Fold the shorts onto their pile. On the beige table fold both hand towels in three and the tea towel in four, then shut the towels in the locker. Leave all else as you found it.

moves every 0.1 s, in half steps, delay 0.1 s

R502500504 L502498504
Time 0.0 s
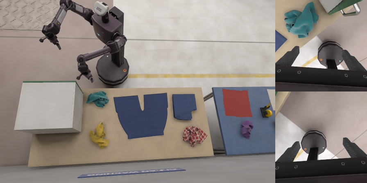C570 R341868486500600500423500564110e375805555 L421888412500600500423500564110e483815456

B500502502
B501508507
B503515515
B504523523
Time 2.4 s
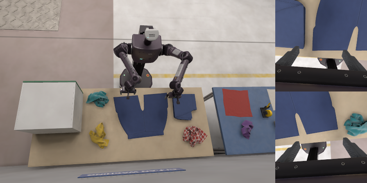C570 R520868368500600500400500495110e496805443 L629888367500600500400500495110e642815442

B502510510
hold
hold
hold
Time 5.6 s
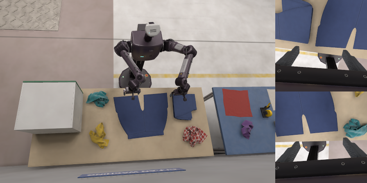C570 R524849360500600500401500488110e498787434 L632869368500600500401500488110e643796444

B516451533
B517447535
B518444538
B520441540
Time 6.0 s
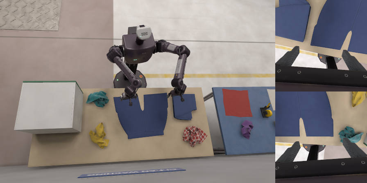C570 R518849348500600500403500478110e485787419 L625869366500600500403500478110e629796443

B521438542
B521437543
B521437542
B521437541
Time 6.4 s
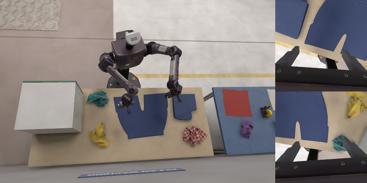C570 R512849331500600500406500465110e471787398 L616869363500600500406500465110e611796440

B520440541
B519443539
B518446536
B516451533
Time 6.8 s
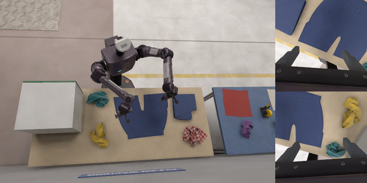C570 R508849315500600500411500454110e460787376 L607869359500600500411500454110e593796435

B514457529
B512463525
B509470520
B507477515
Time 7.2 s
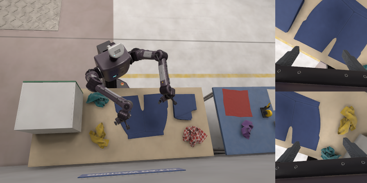C570 R507849303500600500415500447110e453787359 L602869356500600500415500447110e580796430

B505485510
B502493505
hold
hold
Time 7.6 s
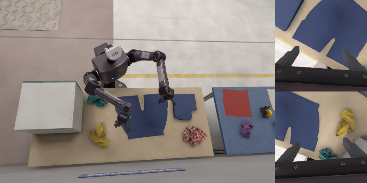C570 R507849299500600500417500445110e451787352 L601869355500600500417500445110e576796428

hold
hold
hold
hold
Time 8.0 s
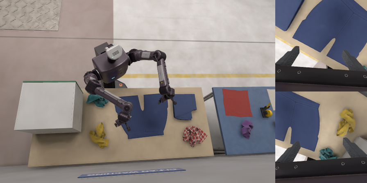C570 R508849300500600500417500445110e451787352 L601869355500600500417500445110e576796428

hold
hold
L498498504
R498500504500500500496 L496500504500500500496
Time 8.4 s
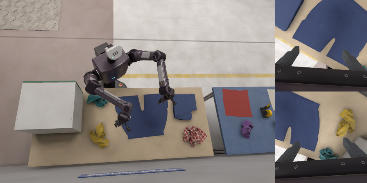C570 R507849300500600500417500445110e451787352 L601869355500600500417500445110e576796428

R500522498496502498500e493508487 L476516504500508500500
R505550491492504497492e471514473 L448540507500520500492
R509564491491504495500e466522463 L430554509500526500500
R511566491489504493487e472528460 L425556509500526500495
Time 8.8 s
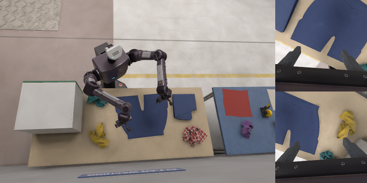C570 R509856299501600496416499446109e447788350 L594875356500600500412500453102e578797430

R513566491489506493500e477530464 L427556511500526500500
R513566491489506493496e485530467 L427554513498528500496
R513566491489504493500e486536463 L429554515498528500500
R511566491489504493496e490544459 L429554515500526502496
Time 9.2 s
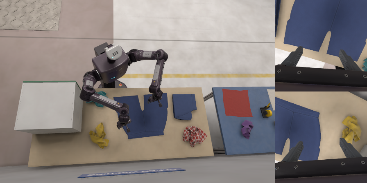C570 R512871296506599488414499450093e441793342 L578888358500600500404500472093e581799432

R511564491489506493500e492548461 L427552515500526502500
R511564489489506493495e497548464 L427552515500528500495
R511564491489504495500e501550466 L427552517500526500500
R511564491489504495496e503550468 L427552519500526500496
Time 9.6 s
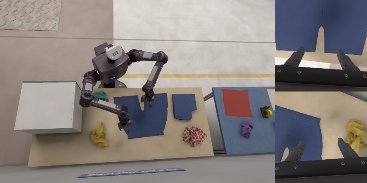C570 R515886293510598480412499453084e439803334 L563900360500600500400500492084e582802429

R511564491489506493500e503552470 L429550519498528500500
R511562493489506493496e504552474 L430550521498528502496
R511562493489504495500e508546479 L430550523500526502500
R511562491489504495497e510552479 L428550523500526500497
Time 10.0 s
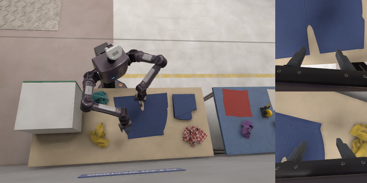C570 R518900291513595473410500457076e438814328 L547912364500600500401500513076e581805423

R513562491489506495500e508562477 L428548521500524500500
R511562491487506495496e512560481 L428548523500522500496
R513560493487504495500e515558485 L428548525500522500500
R516560495489504495497e517554488 L428548527500522500497
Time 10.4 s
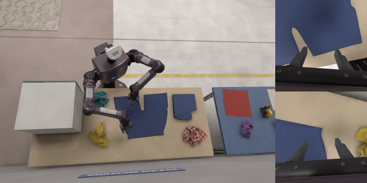C570 R521915288515592464408499461069e440825323 L531923368500600500405500531069e576810413

R516560497489506495500e521548492 L428546527498522502500
R516560497490504497496e528542495 L428546529498522502496
R518560498490504497500e528546497 L429546531500522500500
R518560498489506495496e524554498 L429546531500522500496
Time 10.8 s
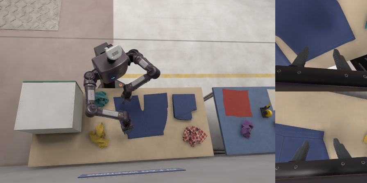C570 R524928287516589457407499464062e444836321 L515933374500600500411500546062e568815401

R518558498489506495500e520562500 L429544531500522500500
R518556496487504495497e518560500 L429544531500522500497
R516560498488504497500e525556506 L427544533500522500500
R518556500489504495500e523556508 L429542533498520500500e461570466
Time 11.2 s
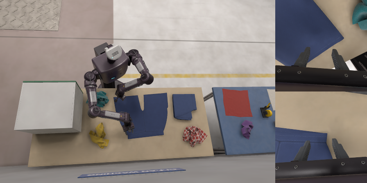C570 R528942286517584449405500468055e448848321 L499944380500600501420500561055e555824391

R512540501492504497500e513544507 L450528525498514502500e488568481
Re506522503 L481510512500506502500e499532494
hold
R500498504
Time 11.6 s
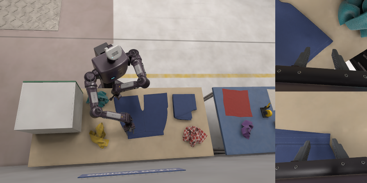C570 R530949285517582445405500470055e451856323 L491949383500600500426500567055e549834386

L500500504
hold
R498498504
R498496504 L500498502
hold
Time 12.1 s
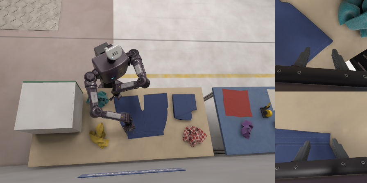C570 R530949286517582445405500470055e451856323 L491949384500600500426500567055e549834386

hold
hold
R507522489 L494526501e502540496
R514544479 L488552499e503578494
R516550476e519520508 L490558499e504582498
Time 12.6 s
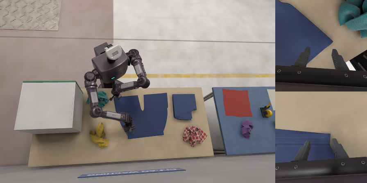C570 R531950284517582445405500470055e452857323 L490951383500600500426500567055e549838386

R514542481 L492550499e504568502
R509536489 L494540501e505560506
R504528498 L496532502e511554509
R502520500 L498524504e509542509
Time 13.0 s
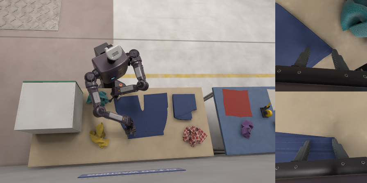C570 R533961280517582445405500470055e457863325 L488962383500600500426499567055e550854386

R500520502 L500520504e507530507
R500516502 L500516502e507526507
R498516504 L500516502e507524507
Le503520506
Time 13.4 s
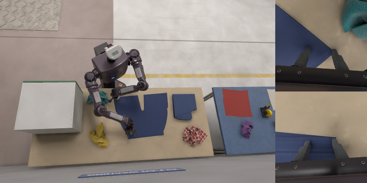C570 R534964279518581444405500470055e459865327 L488966383500600500426500567055e551860387

L500516502
hold
hold
R498510502 L500510502
R498504502 L500506502
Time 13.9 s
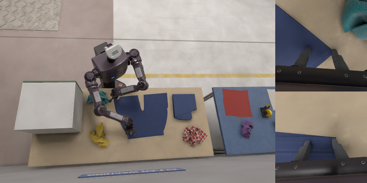C570 R534964279518581444405500470055e459865327 L488966383500600500426500567055e552862388

L500504502
R498502504
hold
hold
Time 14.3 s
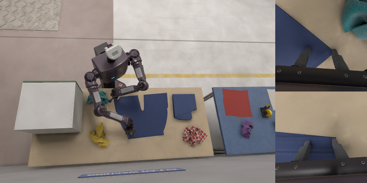C570 R534964279518581445405500470055e459865326 L488966383500600500426500567055e552862388

R498504504502500500490 L500504502500500500490
hold
R498502502
hold
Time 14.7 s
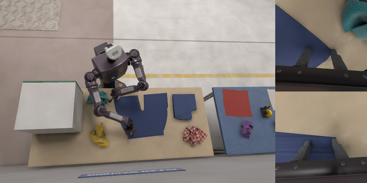C570 R534964279518582445405501470055e458865326 L488966382500600500426500567046e552862388

R498502502500500502500
hold
hold
R496502502500500500490 L500504504500500500490
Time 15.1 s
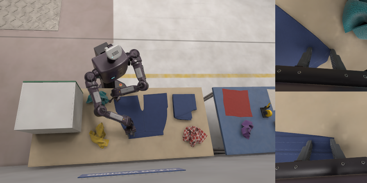C570 R534964279517582445405500470045e459865326 L488966382500600500426500567046e552862388

hold
hold
hold
hold
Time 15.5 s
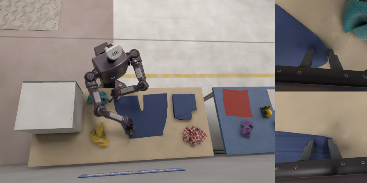C570 R534964280518582445405501470036e458865326 L488966382500600500426500567036e552862388

hold
R498502500500500502490 L498504504500500502490
R498502500500500502490
R496502500500500500490
hold
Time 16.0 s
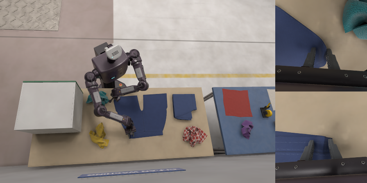C570 R534964280518582446405500469035e458865326 L488966382500600500426500567027e552862388

hold
R498502500
R498502500498502502490 L500504504502500500490
R498502500498502502490
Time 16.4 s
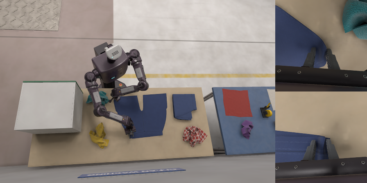C570 R534964280518582446405501469026e458865326 L488966382500600500426500567027e552862388

R498502500500500500500
hold
hold
hold
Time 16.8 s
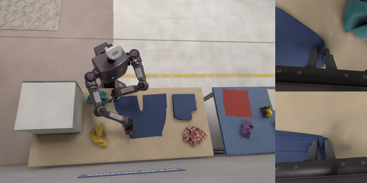C570 R534964280518582445405501469016e458865326 L488966382500600500426500567018e552862388

R496502500500500502492 L498504504500500502491
hold
L497502506
hold
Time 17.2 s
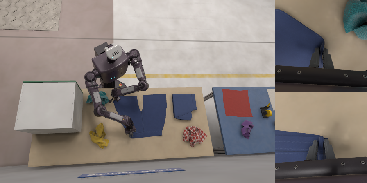C570 R534964280518582446405500469013e458865326 L488966382500600500426500567009e552862388

hold
R498502498500500500495
R498502498500500500495
hold
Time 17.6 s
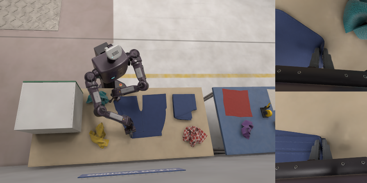C570 R534964280518582446405500469006e458865326 L488966382500600500426500567009e552862388

hold
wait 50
R500488500498502500500 L501472506502496500500
R500476500498504500500 L503444506502490500500
R504468500498504500500 L507432505500486500495
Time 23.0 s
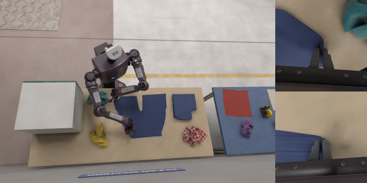C570 R534963280517582446405500470006e458864326 L488962382500600500424500565008e553861388

R504468502498504500500 L511430507500486502500e524460504
R504468502 L515430509500488502500e524446504
R504468504500504500500 L521434506500488500500e520434504
R506470501e508492501 L523438506502486500500e523434508
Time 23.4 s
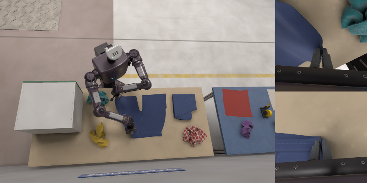C570 R535957280516582445404500472006e457862325 L491947383500600500418500558004e558852389

R508472501500504500500e512490503 L527438506502486500500e526430516
R510474503 L535440507500488500500e536438523
R513472505498502500500 L539442508500488500500e537438529
R513474505498504500500 L541446508500488500500e535436533
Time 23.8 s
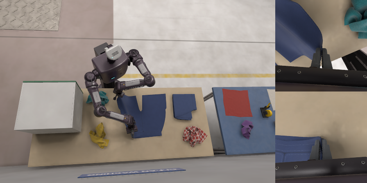C570 R536951280515582445403500474005e459859325 L498934384500600500413500549004e563837392

R512474503e515504505 L541448508500488500500e540448536
R512476503500504500500e511508505 L545450508502486500500
R513478505e515508507 L549452507502486500500
R516478504500502500500 L551454507500488500500
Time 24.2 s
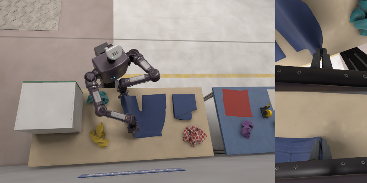C570 R540946280513582444403500477005e460859326 L507922385500600500408500540004e572826400

R516478502500502500500 L553458509500488500500e541462556
R516478504498504500500 L555462511502488498500e534454559
R516480504 L555464511502488498500e536466561
R518482504500502500500 L555468509500488500500e540484563
